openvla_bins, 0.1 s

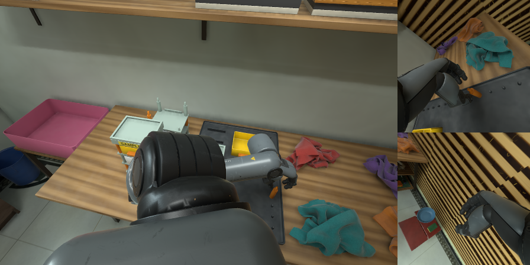R 420 703 -114, -1 69 73, 97 -16 16, 28, tips 17 24 124, 25 69 125, 6 68 125, -13 41 67. L 297 193 716, 1 70 71, -100 2 -1, 38, tips 17 -20 123, 26 -74 124, 6 -74 124, -13 -41 67. Base. Head 80 45. Camera 750, 0 -70 -71

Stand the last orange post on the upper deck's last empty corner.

128 128 128 128 128 128 73 128 128 128 128 128 128 128 128 128 128 128 128 128 131 131 128 128 128 96 128 126 128 128 130 128 128 130 128 128 128 128 128 128 128 128 128
